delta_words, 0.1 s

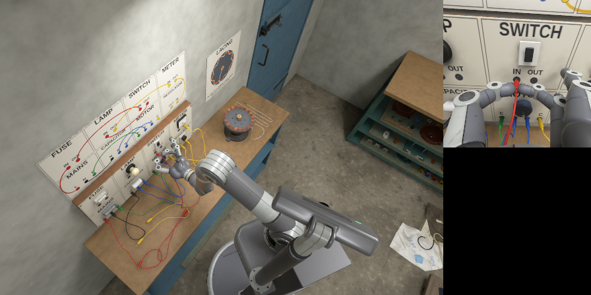R -214 1287 746, -80 7 60, 60 0 80, 5, tips 0 -16 158, 30 95 177, 0 12 160, -30 94 176. Base. Camera 2381, 6 85 53, 100 -7 0

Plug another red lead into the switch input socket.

R left 4 up 1 away 2 tipaway 0 close 5t500516489i500500500m500476483r500500500 B500500500
